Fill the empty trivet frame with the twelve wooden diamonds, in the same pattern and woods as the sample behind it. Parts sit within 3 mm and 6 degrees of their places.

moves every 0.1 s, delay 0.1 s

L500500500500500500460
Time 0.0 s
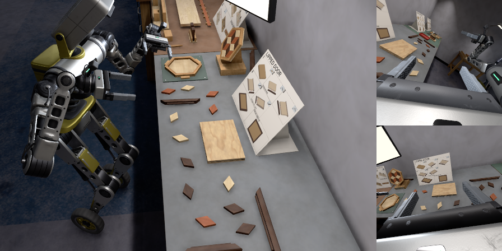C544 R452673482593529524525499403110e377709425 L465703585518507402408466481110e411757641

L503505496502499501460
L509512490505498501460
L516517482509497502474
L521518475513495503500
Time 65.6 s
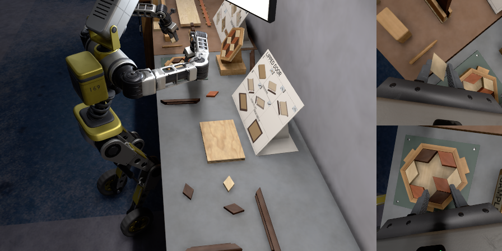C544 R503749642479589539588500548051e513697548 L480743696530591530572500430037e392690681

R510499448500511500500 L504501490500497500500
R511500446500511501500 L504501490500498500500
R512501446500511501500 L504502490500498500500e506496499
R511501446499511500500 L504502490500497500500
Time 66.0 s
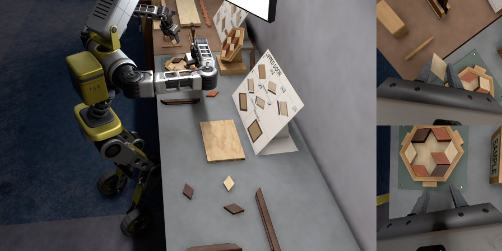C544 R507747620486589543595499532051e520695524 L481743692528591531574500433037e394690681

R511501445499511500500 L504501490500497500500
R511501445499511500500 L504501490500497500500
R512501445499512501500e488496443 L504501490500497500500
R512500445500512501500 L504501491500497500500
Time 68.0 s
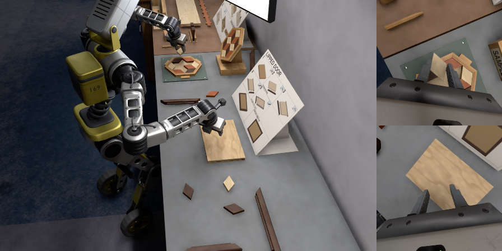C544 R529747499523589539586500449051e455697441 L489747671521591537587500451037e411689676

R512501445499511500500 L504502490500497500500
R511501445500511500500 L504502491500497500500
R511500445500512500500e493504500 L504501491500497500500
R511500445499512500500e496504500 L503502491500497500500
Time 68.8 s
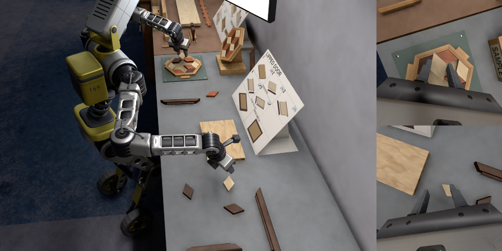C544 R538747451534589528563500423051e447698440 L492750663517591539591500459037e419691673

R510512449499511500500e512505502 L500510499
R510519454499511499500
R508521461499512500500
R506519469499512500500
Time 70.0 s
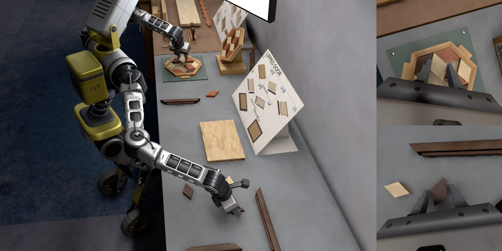C544 R544762418542590514533500406051e457702441 L493754662517591539592500460037e420692672

R500500501500500500483 L500501500493500503500
L501502501487500505500
L501502501490500504500
L500503501
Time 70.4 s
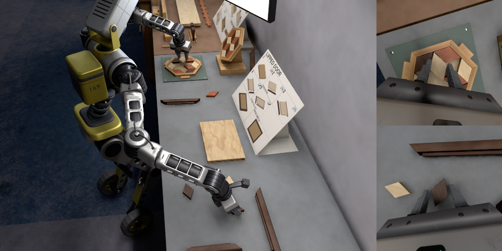C544 R544762418542590514533500406051e457702441 L493755662513595528592500460037e419693672

hold
L499501502
L499502501502500499500
R500500500500500500495 L499504500505500498500
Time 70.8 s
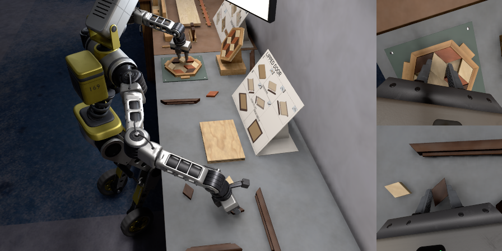C544 R544762418542590514533500406037e457702441 L493756663512595527592500460037e419693673

L500504499507500497500
L500504500507500497490
L500503500506500497500
L500502500504500498510
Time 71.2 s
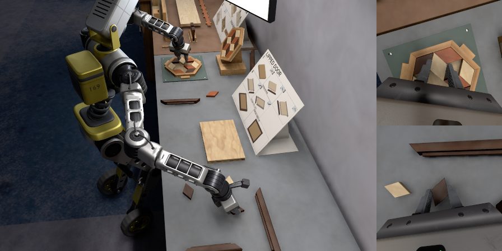C544 R544762418542590514533500406037e457702441 L493757663516592536592500460037e419694672

L500500500502500500506
L500500500
hold
hold
hold
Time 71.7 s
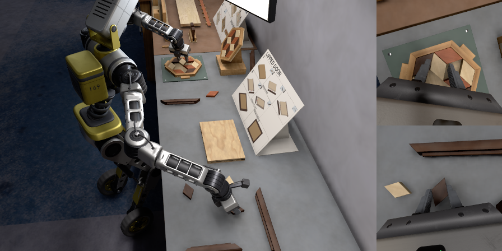C544 R544762418542590514533500406037e457702441 L493758663517591539592500460043e420694672

R500491502500499500500 L500491500500500500508
R500482507500498500500 L500482500500501500500
R499477518500496500500e491494498 L498476502500502499500
R500476526500495500500e491495498 L497476503500502500500
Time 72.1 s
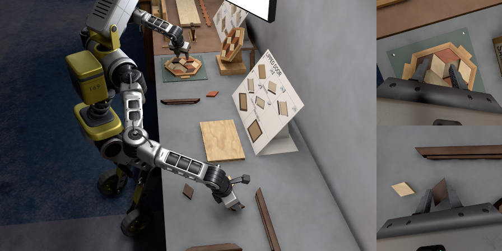C544 R544757420542590515535500406037e456700441 L493753663517590539591500459051e419692672

R500484519 L498484502
R500494507501499500500
L500500500500500500500
hold
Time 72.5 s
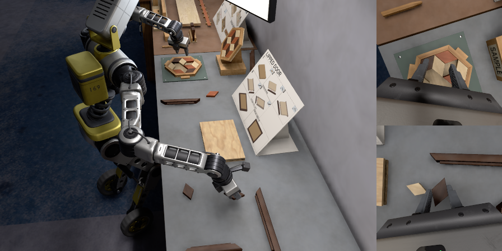C544 R544751427541590517538500408037e453699441 L492747663518591539591500458051e417689673

R500499504 L500499501
R500492522500498500500 L498491502500501500500
R500485542500496500500 L496483504500502500500
R499488553500495500500e493495499 L495487505500502500500
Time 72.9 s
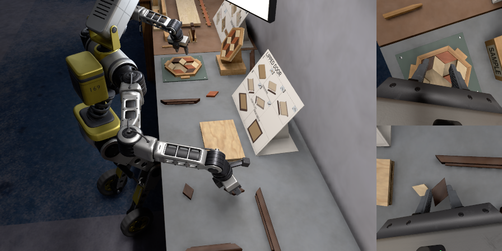C544 R544749433541589518540500408037e452698440 L491744664518590538590500457051e417689674

R499496555500494500500e496499500 L496495505500502500500e492496503
R499500556500494500500e500499500 L496499505500502500500e492495503
R498500557501495500500e504497500 L495500505500502500500e493499503
R497500557501495500500e508497502 L494501505500502500500e492500503
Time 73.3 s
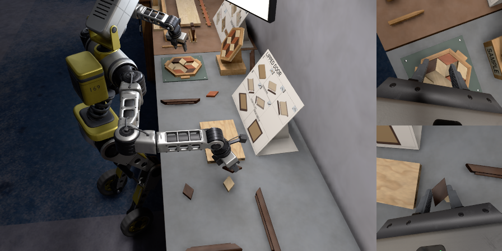C544 R544747457539590521547500412037e450696440 L489742666520590538589500454051e413686675

R498500556500494500500e511497501 L495500505500502500500e492500503
R497500556500494500500e515497502 L495500505500502500500
R496500556501495500500e518498503 L495501505500502500500
R494500556501495500500e521498504 L495500506500502500500
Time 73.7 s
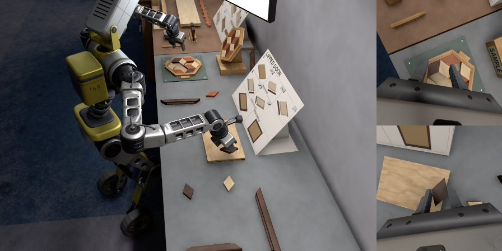C544 R543747482538589524554500416037e455695441 L487742668521590537587500451051e410687676

R493500556500494500500e525499505 L495500505500502500500
R493500556500494500500e528499507 L495500505500502500500
R492500555500495500500e533500509 L495500505500503500500
R490500555500495500500 L495500505
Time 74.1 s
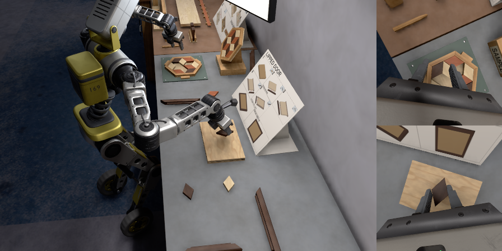C544 R540747507536589527561500421037e466694443 L485742671522590536586500448051e406687678

R489499555501495500500 L495500505500502500500
R488500555501495500500 L495500505500502500500
R487500555500495500500 L495500505500502500500
R486500554500495500500 L495500506500502500500
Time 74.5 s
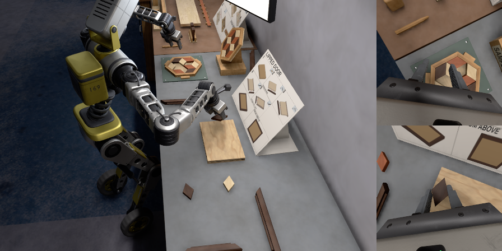C544 R536747531533589530567500426037e482694450 L483742673523590536584500446051e403687679

R485500554500494500500 L496500505500502500500
R483500554500494500500 L495500505500502500500
R482500553501495500500e537500541 L495500505500502500500
R481500553501495500500 L495500505500502500500
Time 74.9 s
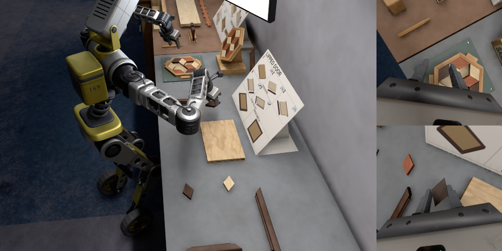C544 R529747555531589532573500432037e500695464 L481742675525590535582500443051e399687679

R481499552500495500500 L495500505500502500500
R479500552500495500500 L495501505500503500500
R478500552500495500500e522500553 L495500505e494501501
R476500551500494500500e517500555 L495500505500502500500
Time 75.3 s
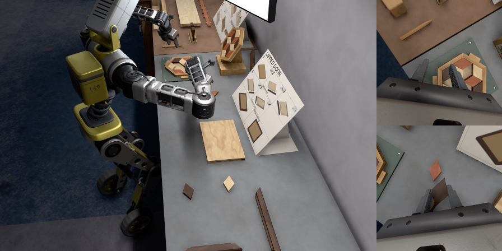C544 R521747578528589534578500437037e514696485 L478742678526590534580500440051e396688680

R476499551501494500500e512498554 L495500505500502500500
R476499550501495500500 L495500505499502500500
R475499550501495500500 L495499505500502500500
R474500550500495500500 L495500506500502500500
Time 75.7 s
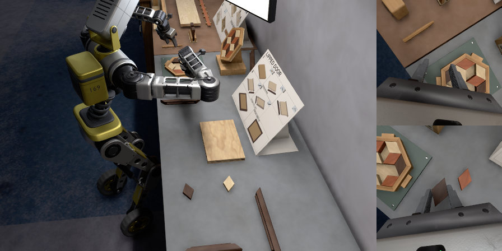C544 R511747601525589537583500444037e520695509 L476742680527591533578499438051e392689681

R474500550500495500500 L495500506500502500500
R473500549501494500500 L495500505500502500500
R473501548501494500500 L495500504500502500500
R473505547500495500500e483502546 L495500505500503500500
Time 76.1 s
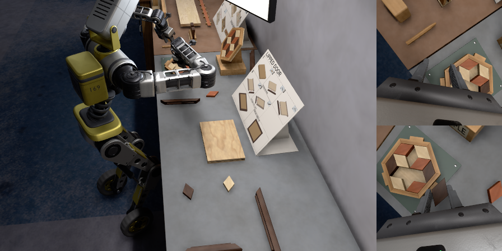C544 R499747623522589539587500451037e518697533 L474742682528590532576500435051e389689681

R474509545500495500500e480501544 L495500505
R477512539501495500500e481506535 L494501505500502501500
R481513533501495500500 L495500505500502500500
R487512523501496500500 L496499505500502500500
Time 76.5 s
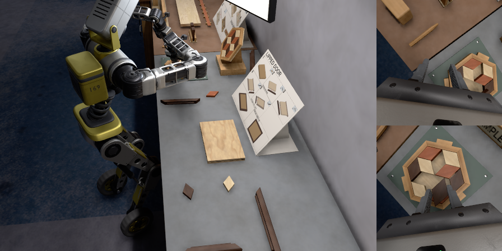C544 R489751642519590540590500457037e510698553 L472742684528591531574500432051e386689681

R492510514501497500500 L495500505500502500500
R498505506 L495500505500502500500
L495500505500502500500
R500500500 L495500504500502500500
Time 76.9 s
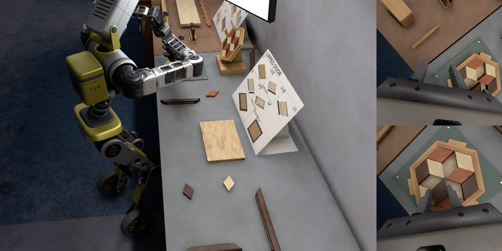C544 R486754647518589542592500460037e506701559 L470742687530591530572500430051e383690681

L496500504500503500500
L498500503
L498500502
hold
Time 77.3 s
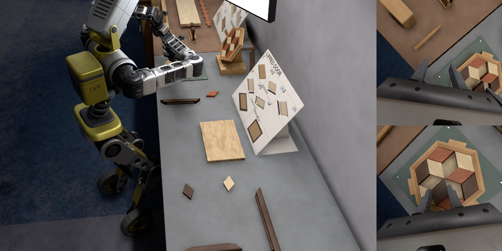C544 R486754647518589542592500460037e506701559 L468742688531591529570500428051e380690681

hold
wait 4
R501501500493501503500
R501501500487501505500
R499502500490500504500
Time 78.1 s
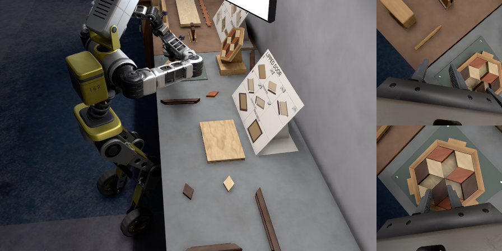C544 R486755647516591538591500460037e505701560 L468742688531591529570500428051e380690681

R499503500496500501500
R501502501
R503501501
R502502500502500499500
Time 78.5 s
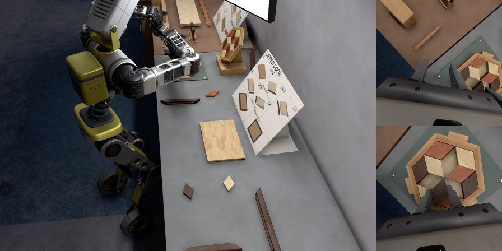C544 R486756647513595529591500459037e502700563 L468742688531591529570500428051e380690681

R500504499505500498500
R499505499507500497500
R498505498507500497490
R498503498506500498500
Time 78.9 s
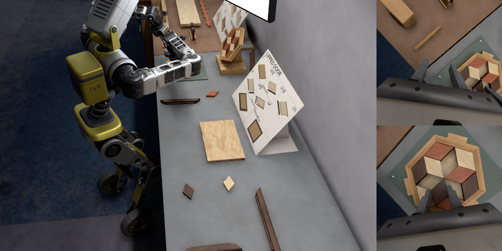C544 R486757647516592535591500459037e504701561 L468742688531591529570500428051e380690681

R498501499504500499510
R499501500502500499506
hold
R500500500
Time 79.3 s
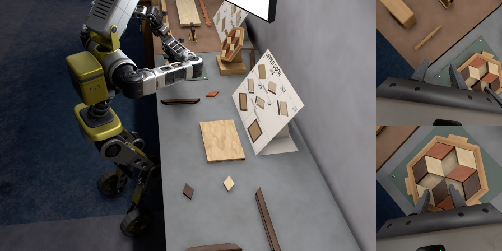C544 R486758647518589541591500459043e505702559 L468742688531591529570500428051e380690681

hold
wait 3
R502491498500500500508 L503501496500502500500
R503482494500501500500 L507501491500503500500
R508476483 L510501485500504500500e511496500
